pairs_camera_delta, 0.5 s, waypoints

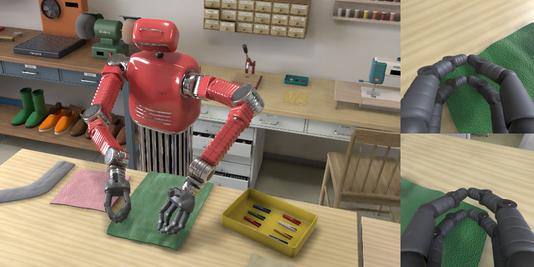R -289 294 1534, 12 85 -52, -99 5 -14, 0, tips 18 -6 147, 18 8 148, -18 7 147, -18 -7 147. L -118 325 1489, -52 85 -2, -65 -38 66, 0, tips 19 6 147, 18 -7 147, -18 -8 147, -18 7 147. Camera 1074, 2 -87 -49

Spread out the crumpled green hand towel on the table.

R: position x=+6 y=-7 z=+14 rotation rx=+0.8 ry=+0.0 rz=+0.1 grip=+47 thumb thumb_x=+0 thumb_y=-26 thumb_z=-1 index index_x=+0 index_y=+26 index_z=-1 middle middle_x=+0 middle_y=+27 middle_z=+0 ring ring_x=+0 ring_y=-26 ring_z=+0 | L: position x=+7 y=-6 z=+14 rotation rx=+0.6 ry=-0.8 rz=-0.9 grip=+50 thumb thumb_x=+0 thumb_y=+28 thumb_z=-1 index index_x=+0 index_y=-27 index_z=-1 middle middle_x=+0 middle_y=-26 middle_z=+0 ring ring_x=+0 ring_y=+27 ring_z=-1
